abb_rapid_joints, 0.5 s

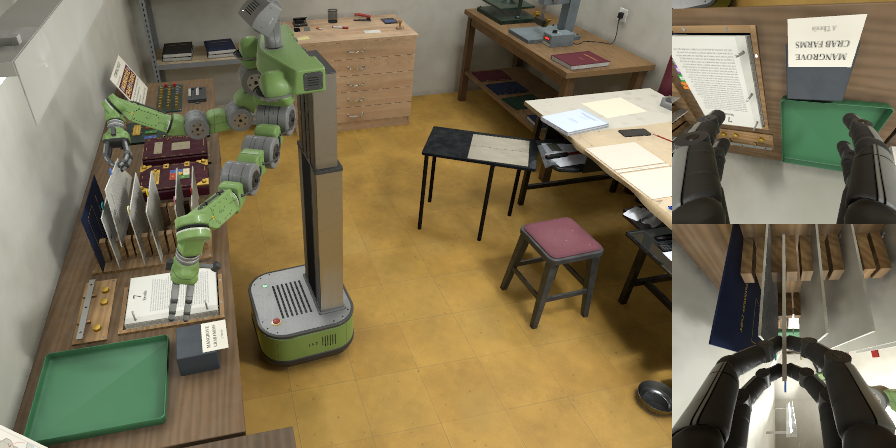R joints 2 27 46 46 103 -130 -107, 636 -8 246, 8 81 -58, -99 10 0, 0, tips 19 -5 145, 18 7 146, -18 7 146, -18 -6 146. L joints 59 75 4 24 67 -130 -103, 485 700 200, 28 -19 -94, 13 98 -16, 126, tips 18 74 147, 18 -74 147, -18 -74 147, -18 74 147. Torso joints 689. Base. Camera 401 1860 1208, -24 -77 -58, -95 31 -1
T_ROB_R: MoveAbsJ [1.8,26.9,45.9,46.2,103.5,-129.7,-106.8], vmax, fine, tool0;
T_ROB_R: g_MoveTo 0.0;
T_ROB_R: Set_thumb [18.7,-5.5,145.2];
T_ROB_R: Set_index [18.4,7.5,145.7];
T_ROB_R: Set_middle [-18.4,7.1,146.1];
T_ROB_R: Set_ring [-18.4,-6.0,145.8];
T_ROB_L: MoveAbsJ [58.9,75.4,3.9,24.0,67.1,-129.7,-103.4], vmax, fine, tool0;
T_ROB_L: g_MoveTo 126.1;
T_ROB_L: Set_thumb [18.4,74.0,146.6];
T_ROB_L: Set_index [18.4,-74.1,146.5];
T_ROB_L: Set_middle [-18.4,-74.1,146.5];
T_ROB_L: Set_ring [-18.4,74.0,146.6];
Set_torso [689.0];
Set_base [0.0,0.0,0.0];

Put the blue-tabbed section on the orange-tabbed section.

T_ROB_R: MoveAbsJ [0.7,29.6,44.9,47.7,113.8,-113.2,-110.1], vmax, fine, tool0;
T_ROB_R: g_MoveTo 0.6;
T_ROB_R: Set_thumb [18.6,21.8,126.7];
T_ROB_R: Set_index [18.4,-34.1,115.3];
T_ROB_R: Set_middle [-18.4,-34.3,114.3];
T_ROB_R: Set_ring [-18.4,34.2,114.3];
T_ROB_L: MoveAbsJ [58.9,75.3,3.9,24.0,67.1,-129.7,-103.4], vmax, fine, tool0;
T_ROB_L: Set_ring [-18.4,74.1,146.5];
